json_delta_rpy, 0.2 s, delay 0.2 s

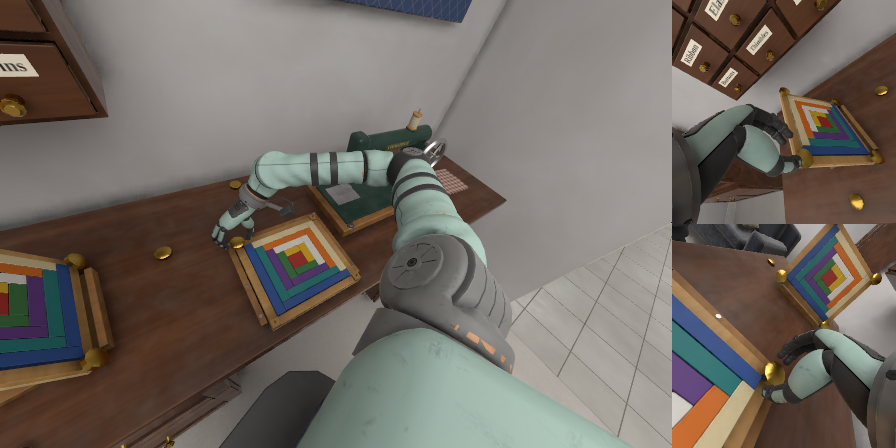R 486 -248 40, 1 4 -100, 33 94 4, 41, tips 13 12 104, 20 66 105, 5 66 105. L 466 129 305, 0 0 -100, -100 0 0, 25, tips 12 -21 104, 20 -59 105, 5 -58 105. Base. Head -54 41. Camera 165 -78 522, 27 -60 -75, -79 -58 18

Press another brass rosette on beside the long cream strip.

{"right": {"position": {"x": 0.7, "y": -0.7, "z": 3.7}}}
